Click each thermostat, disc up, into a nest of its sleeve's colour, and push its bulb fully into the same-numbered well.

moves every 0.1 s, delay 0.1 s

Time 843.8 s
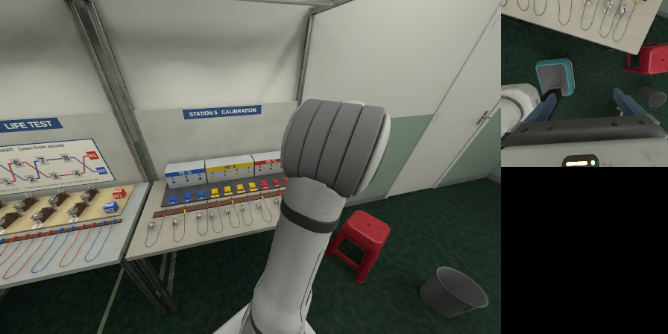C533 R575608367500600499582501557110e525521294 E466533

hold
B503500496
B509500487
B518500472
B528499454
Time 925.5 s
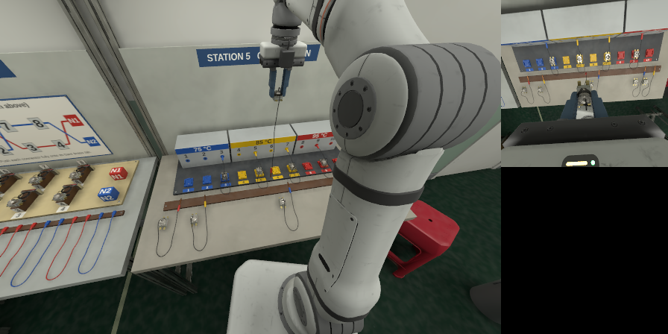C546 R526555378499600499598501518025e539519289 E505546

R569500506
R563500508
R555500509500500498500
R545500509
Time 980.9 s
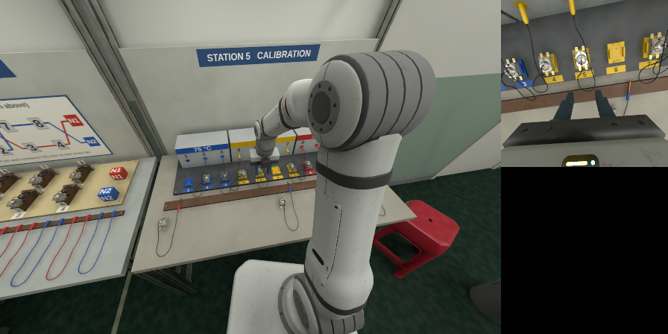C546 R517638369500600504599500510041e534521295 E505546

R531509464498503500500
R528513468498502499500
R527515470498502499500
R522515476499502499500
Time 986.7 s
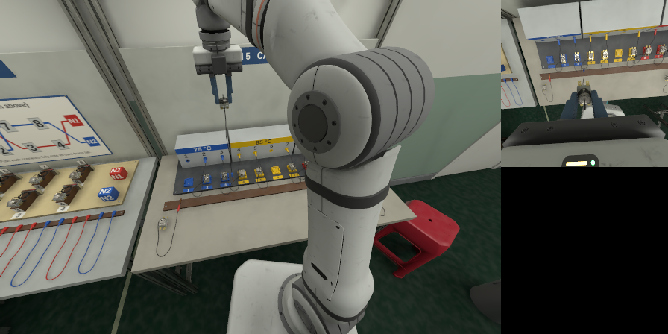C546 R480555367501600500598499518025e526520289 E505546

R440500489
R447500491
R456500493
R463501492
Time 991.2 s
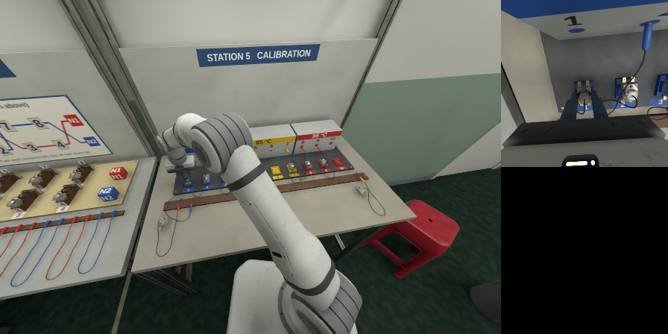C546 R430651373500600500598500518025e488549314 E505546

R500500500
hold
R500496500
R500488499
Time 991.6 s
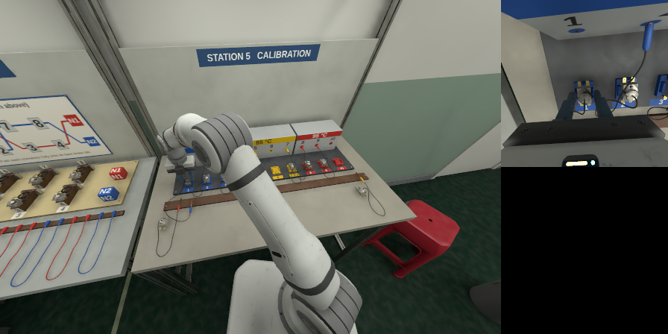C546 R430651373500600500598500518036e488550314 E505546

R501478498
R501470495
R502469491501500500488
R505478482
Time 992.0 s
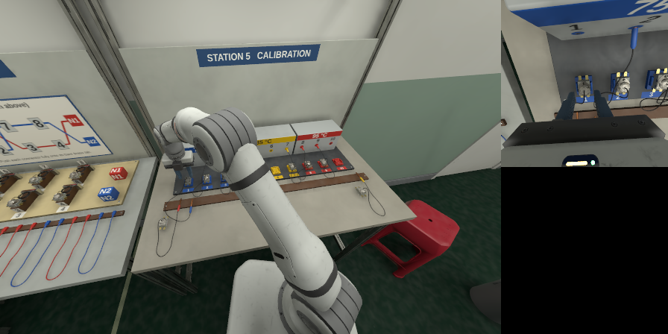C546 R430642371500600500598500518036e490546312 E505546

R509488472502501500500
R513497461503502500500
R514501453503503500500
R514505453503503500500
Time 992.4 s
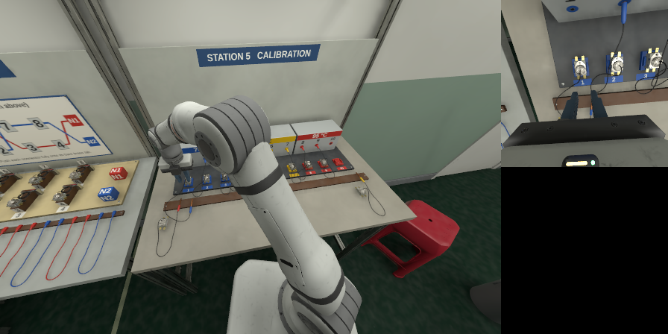C546 R435638357500600504599499515024e496535300 E505546

R513508458503502501500
R511512465502501500500
R509514471501501500500
R506516478501501500500
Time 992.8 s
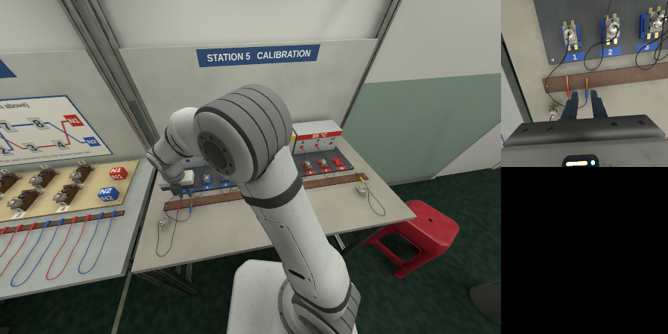C546 R439642343500600507599499513024e500530293 E505546

R506514484501501500500
R504509490
hold
hold
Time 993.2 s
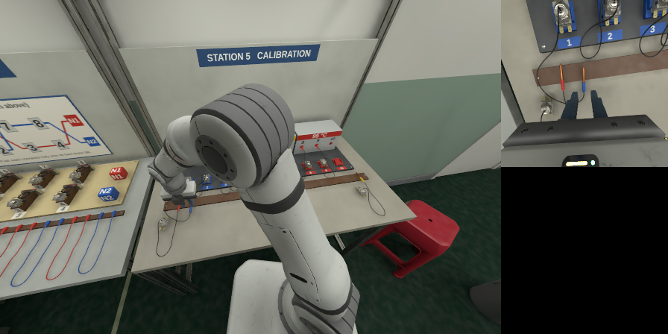C546 R441647337500600508599499512024e500529290 E505546

hold
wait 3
R499507500503503501493
R498514500507505501500
R499520500508505501500
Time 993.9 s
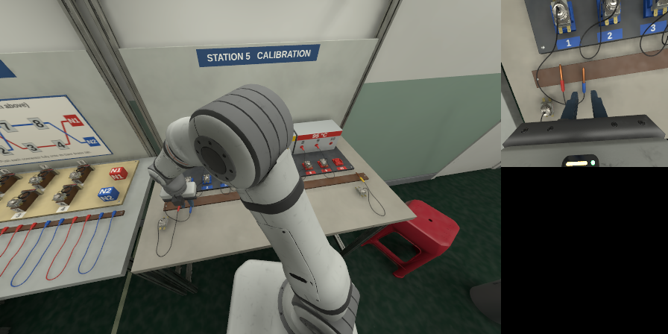C546 R440648337499599511600500510024e499529290 E505546

R499520500507505500500
R500519501
R500517500502501500500
R500511500
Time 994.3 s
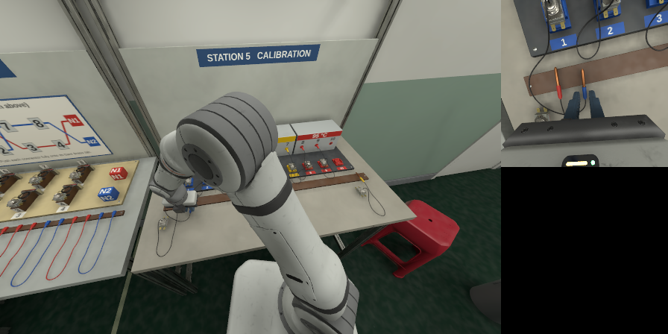C546 R440656338500598519600499504017e496531291 E505546

hold
hold
R500499500500500500483
hold
hold
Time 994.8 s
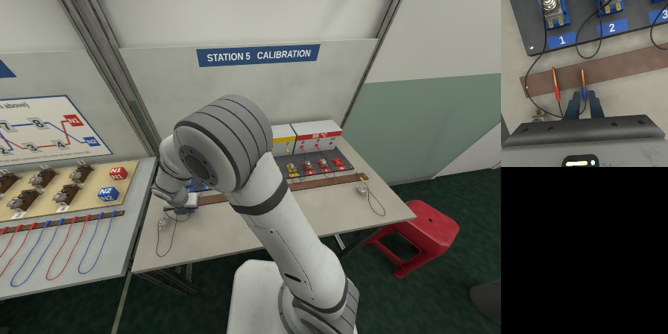C546 R440658337500598519600499504016e494532291 E505546

R500500500
hold
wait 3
R500489500
R500477501
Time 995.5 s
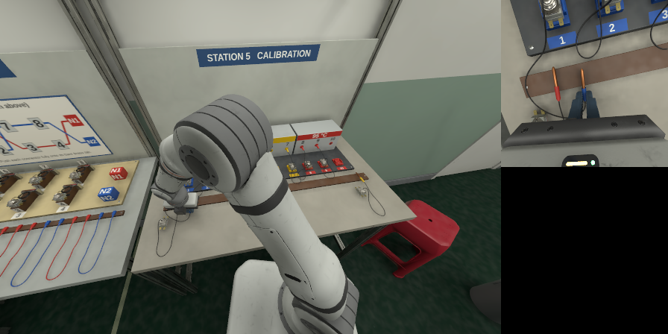C546 R440658337500598519600499504007e494532291 E505546

R499465503
R498462508
R495466518498498500500
R492475529497496500500
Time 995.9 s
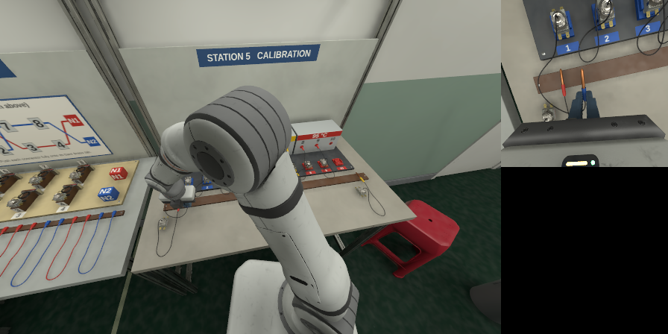C546 R440646339500598519600499504007e500528288 E505546

R488486541496495499500
R486493548496494499500
R485496552495494499500
R486498551496494500500
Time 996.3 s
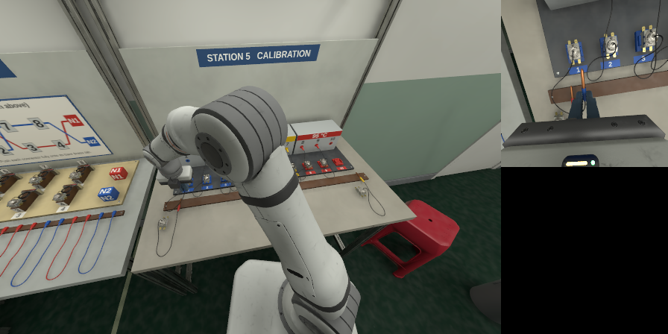C546 R435639356499599513599499512007e496534299 E505546

R487503546497495500500
R489509540
R492514534
R494515529
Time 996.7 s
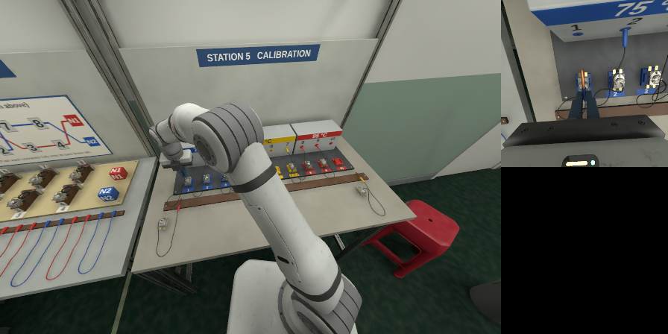C546 R430640372499600508598499517007e492543308 E505546

R495511524
R496506519
R498502510
hold
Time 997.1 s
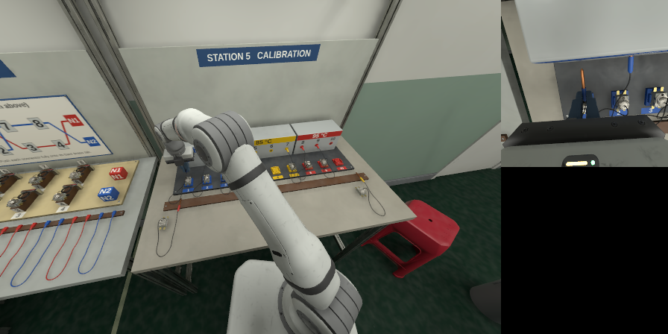C546 R428645382499600509598499517007e489550315 E505546

R500499500
hold
hold
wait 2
R500499501498500500500
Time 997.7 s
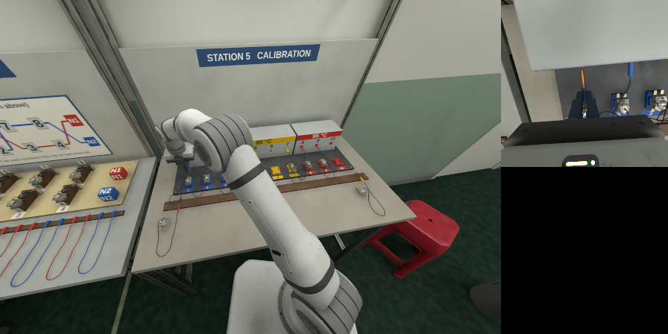C546 R428645383499600509598500517007e488551316 E505546

R500499502496500499500
R500500503496500499500
R500500504496500499500
R499500506
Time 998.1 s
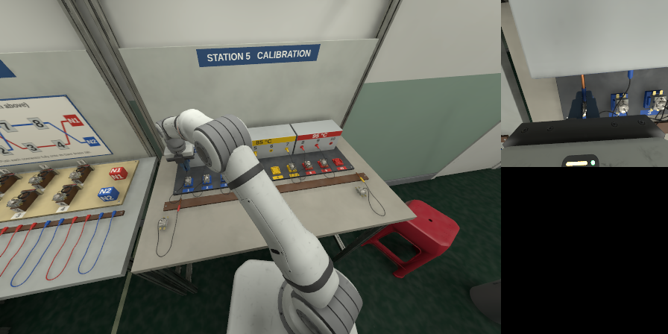C546 R428645384500600504598499517007e488554318 E505546

R498500510
R498500511
R498499512
R498500512
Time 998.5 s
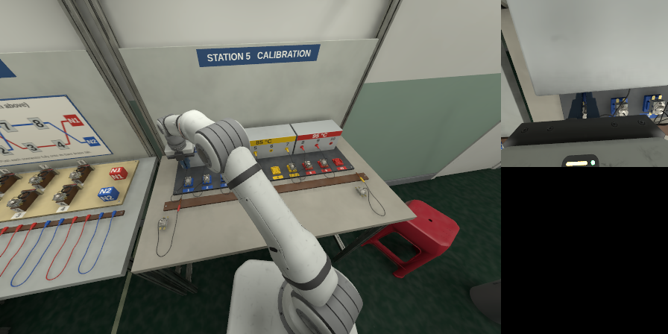C546 R427645388500600503598499517007e487557320 E505546

R498500513
R498500515
R498500516
R497500519
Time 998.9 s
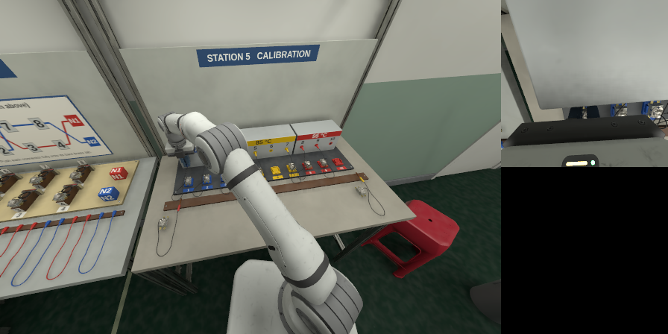C546 R426645392501600500598499518007e485562325 E505546

R497500521503500501500
hold
hold
hold
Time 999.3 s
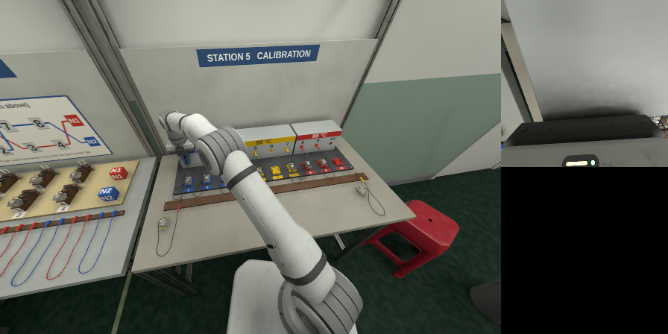C546 R426645395501600500598499518007e485565326 E505546

R499500506
R500500504503500501510
R500500504503500501506
R500500503
hold
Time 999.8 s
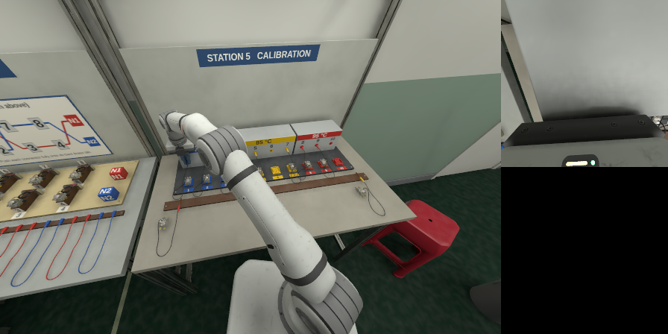C546 R426645395500600501598500518013e485564326 E505546

R500499497
R501499490502500500500
R503500482504500500500
R504500477504500501500
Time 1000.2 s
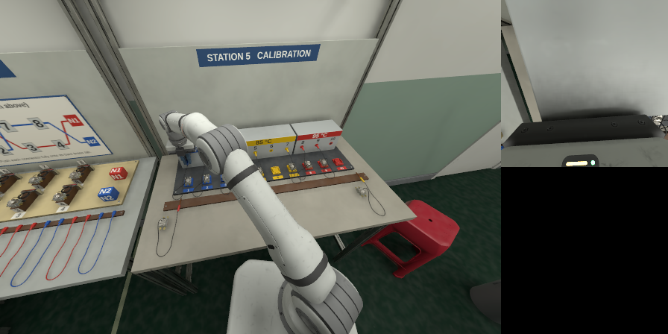C546 R426645394500600503598500518013e486562324 E505546

R504501480503500501500
R503501488
R501500495501500500488
hold
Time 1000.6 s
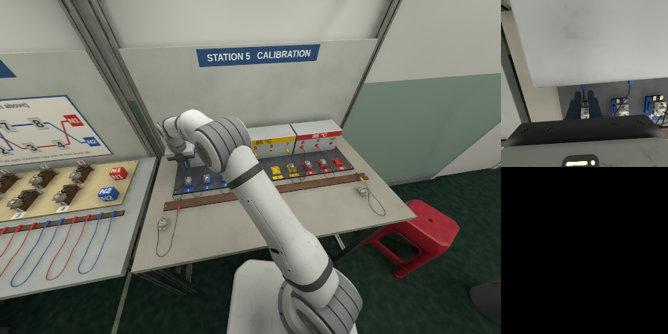C546 R427645386499600508598500518013e488553318 E505546

hold
hold
R499500502
R499500506
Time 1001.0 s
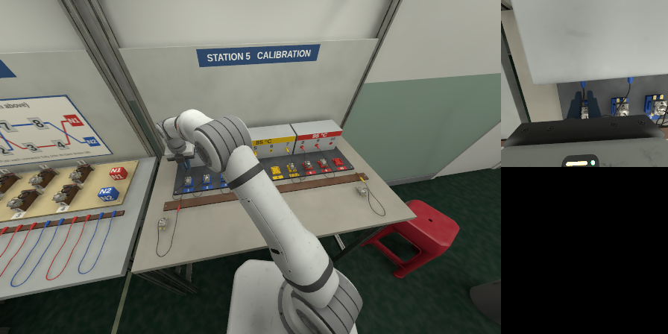C546 R428645386499600508598500518006e488553318 E505546

R498500511
R498500515
R499500517
R500500516
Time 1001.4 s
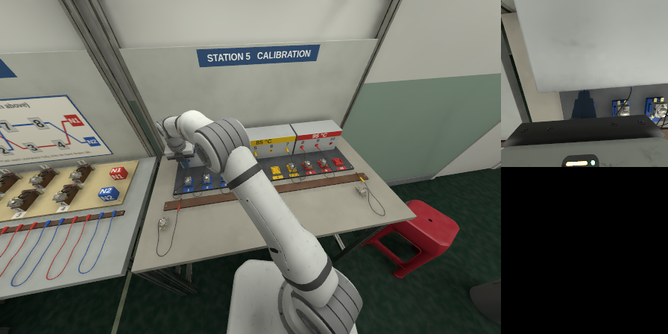C546 R427645388499600507598500518000e487556320 E505546

hold
hold
R501500508
R502500503503500500520
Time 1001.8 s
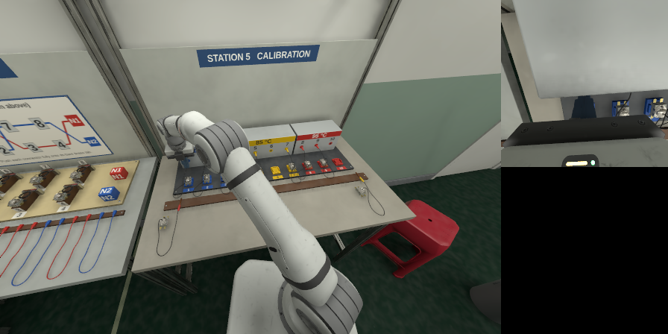C546 R426645390500600505598500518000e486557322 E505546

R502500502503500500500
R502500502
hold
R501497500
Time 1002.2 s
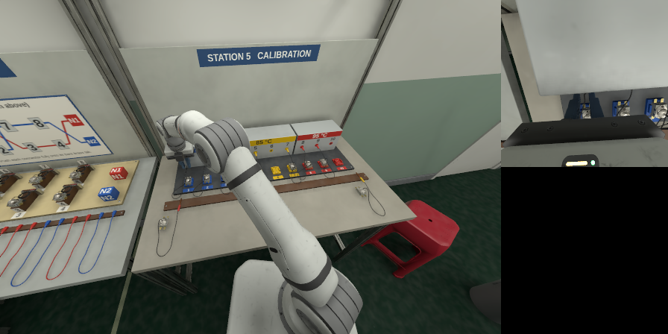C546 R427645389499600507598499518020e487556320 E505546

R500489494
R501482487
R500481477500501500500
R497485467499502500520
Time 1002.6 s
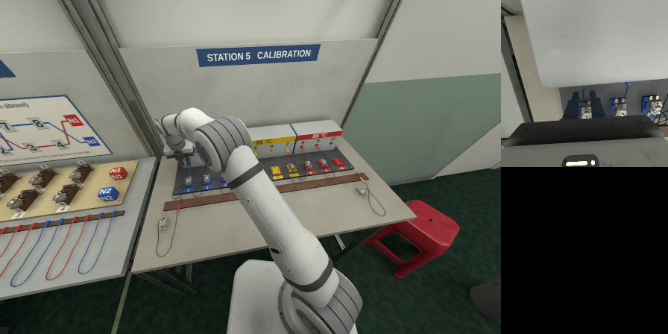C546 R427642387499600508598499518020e488553317 E505546

R494492456498503500500
R492497448498503500500
R491500444497503500500
R491500444497503500500
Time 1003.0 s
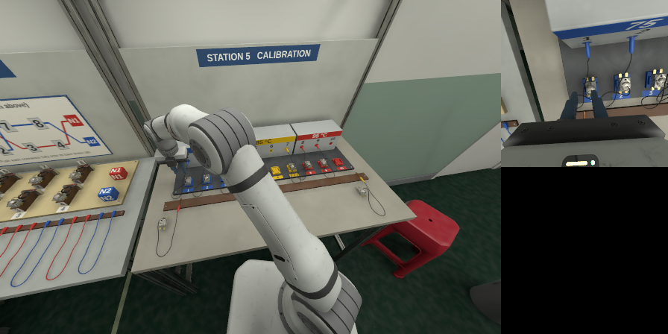C546 R425638370499600507599500514030e489544308 E505546

R491500444497504499500
R490502445497504499500
R491505448497504500500
R492509452498503500500
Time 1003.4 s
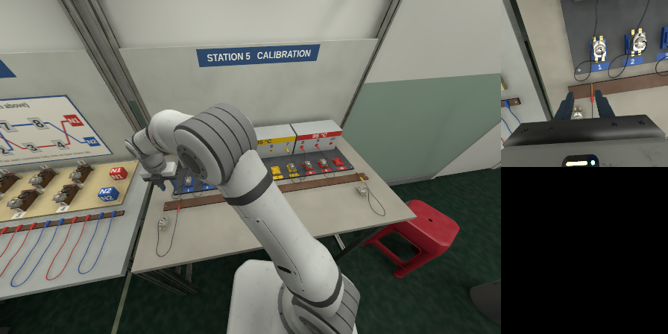C546 R421638348501600503600499509040e489538298 E505546

R493513456498503500500
R493516460498502500500
R494515469498502500500
R496511477
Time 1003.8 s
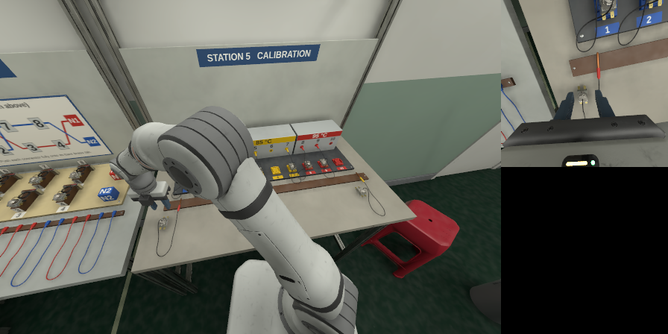C546 R418643330501600501600499505040e488536290 E505546

R498507488499501500500
hold
R500500500
hold
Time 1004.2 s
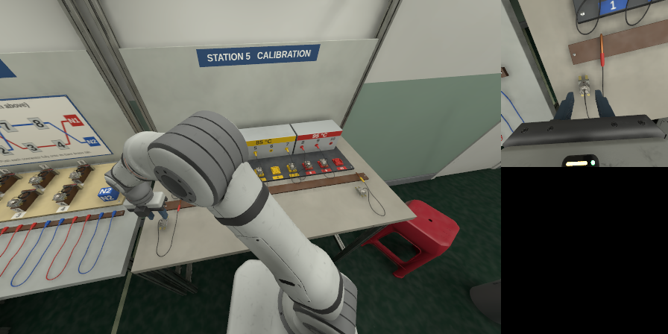C546 R417646324501600500600499504040e487536288 E505546

hold
R500507500500499500500
R500514499500498500500
R500520499500498500500
R500519499
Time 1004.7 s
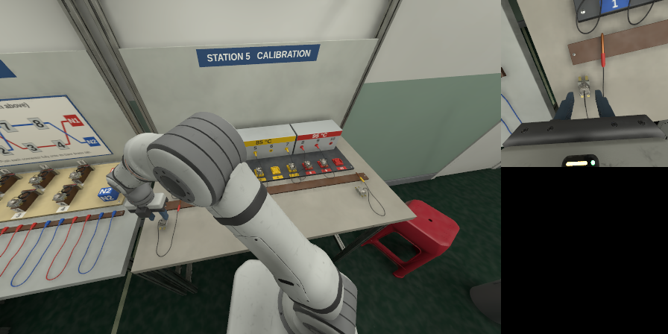C546 R417649324501600500600499505040e485537289 E505546

R500517500500499500500
R500514500
R500508500
hold
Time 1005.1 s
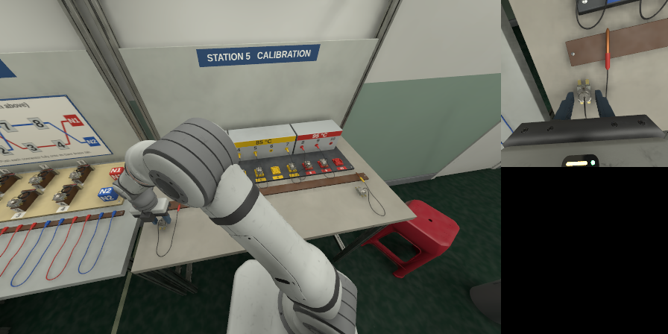C546 R417656324501600499600499507040e482540290 E505546

R500500500
R500500500500500500474
hold
hold
hold
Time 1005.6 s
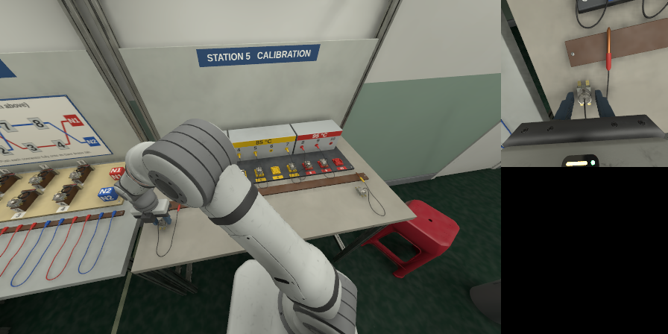C546 R417656324501600500600499507039e482540290 E505546

hold
hold
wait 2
R500487501
R500473503
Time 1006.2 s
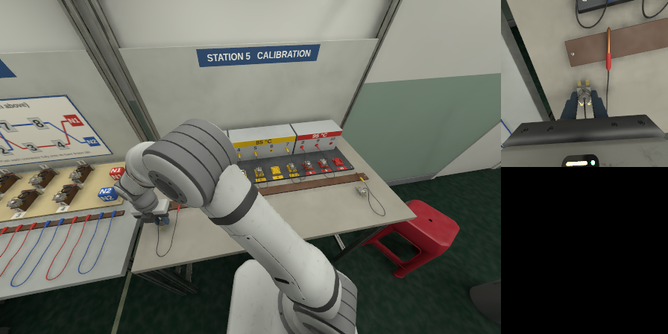C546 R417656324501600500600499507025e482540290 E505546

R500455508
R502445513
R504438522500498500500
R508436530500497500500
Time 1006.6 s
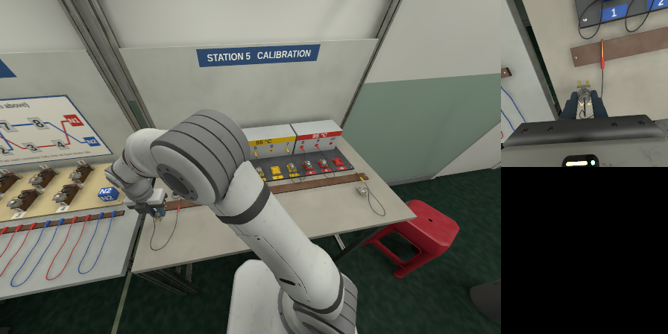C546 R417638327501600500600499507025e491534289 E505546

R510437536500496500500
R511437538500496500500
R511438538501496500500
R511438537501496500500
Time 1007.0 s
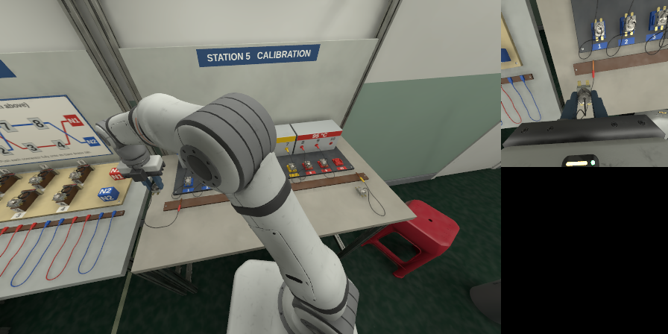C546 R421616340500600499599500512025e496531291 E505546

R509436533502496500500
R508433528502496500500
R506430520502498500500
R505430513502499500500
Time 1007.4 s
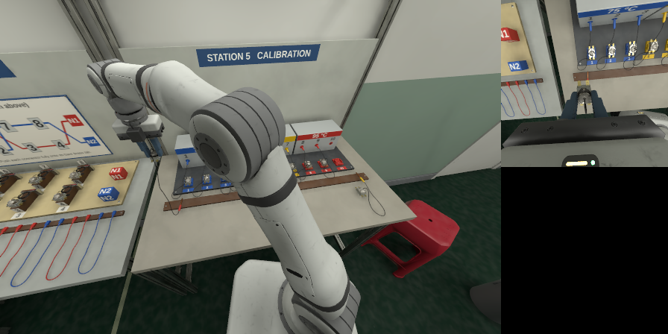C546 R425586354500600501598500518025e498532296 E505546

R508434510502500500500
R514441510502500500500
R522455513
R529470516
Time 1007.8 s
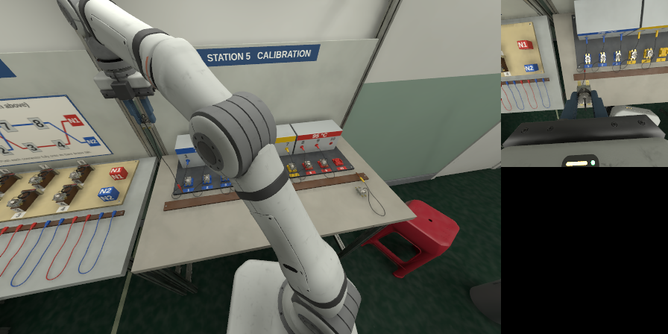C546 R428563358499600504598500518025e496535299 E505546

R533485516
R535495514
R541500509499500500500
R549501505
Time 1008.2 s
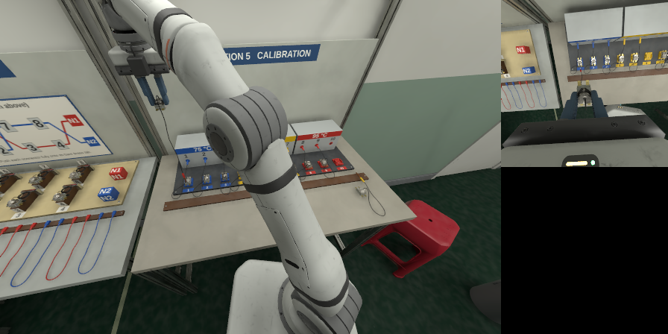C546 R441555364499600504598500518025e501533301 E505546

R559500502498500499500
R566499500
R569500503498500499500
R570500505
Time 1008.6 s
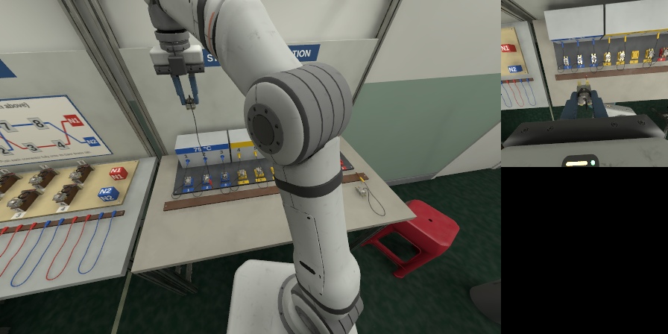C546 R463555366499600502598500518025e517524294 E505546

R569500509
R568500511499500499500
R569500513
R569500514
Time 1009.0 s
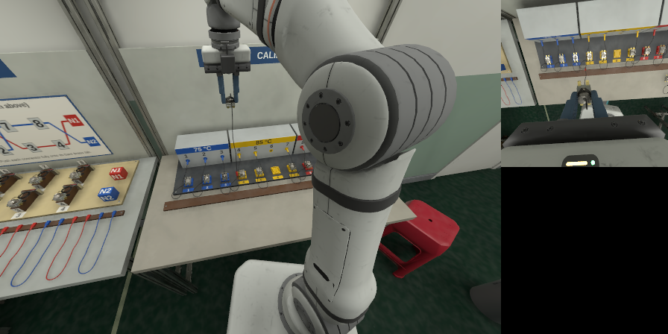C546 R491555369499600500598501518025e530519287 E505546

R569499514
R569499513
R569500514
R569500514
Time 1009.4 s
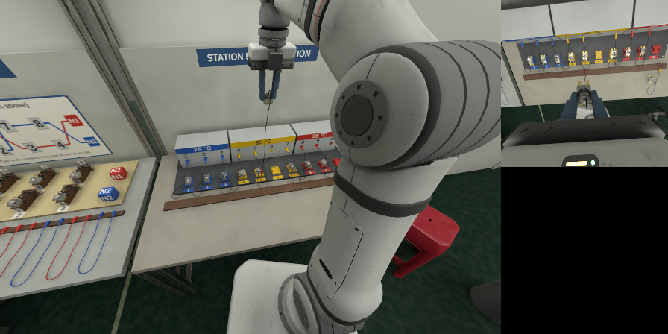C546 R518555374499600499598501518025e537518285 E505546

R569500514
R569500514
R570500514
R570499514
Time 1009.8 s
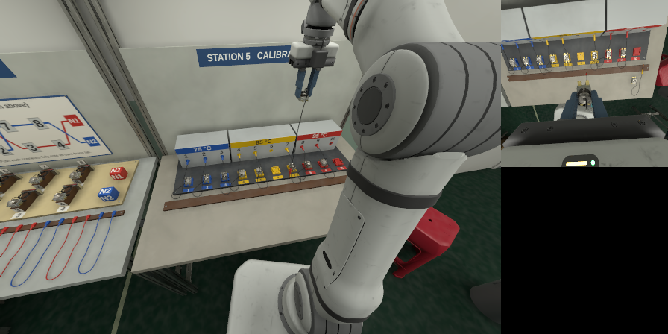C546 R546555379499600499598501518025e543518289 E505546

R570500514
R568500514
R562500513
R555500512
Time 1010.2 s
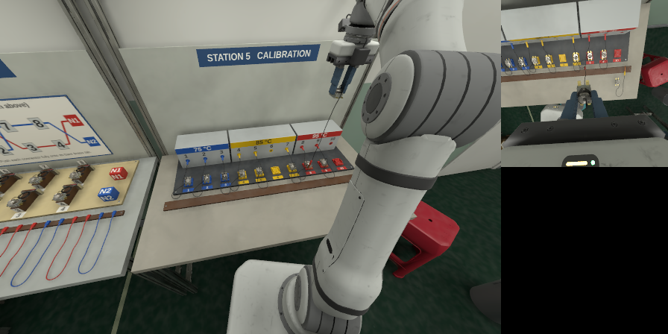C546 R574555384499600499598501518025e552522297 E505546

R546500510500500498500
R539501506
R536506496
R537513485
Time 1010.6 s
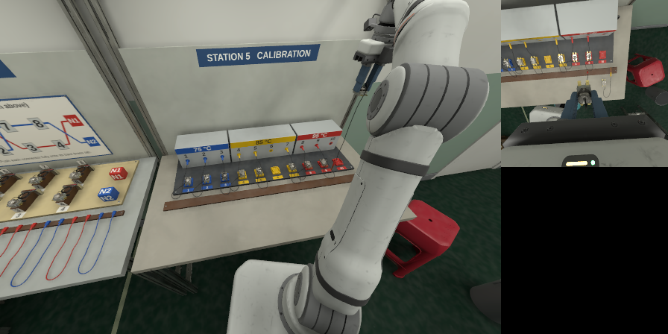C546 R593555388500600499598500518025e561527306 E505546

R534526474
R526539470
R516553470
R509562475
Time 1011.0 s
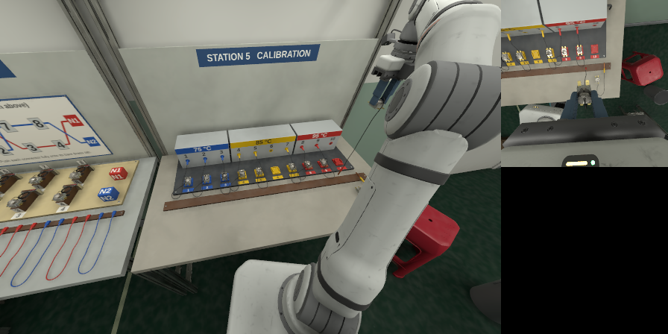C546 R607568378500600499598500518025e562523296 E505546

R506565488
R507562502
R509559521
R510558536
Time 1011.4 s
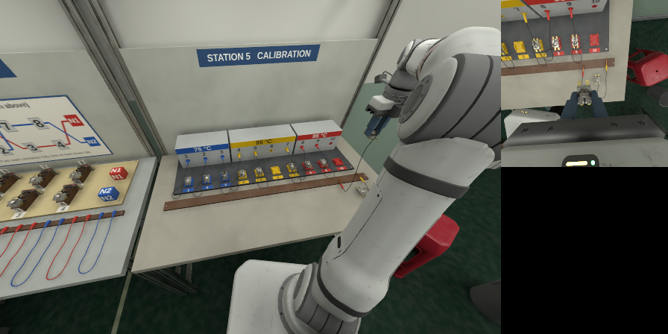C546 R610590374500600499598500518025e562522294 E505546

R510557545
R511556547
R511553545
R510550542
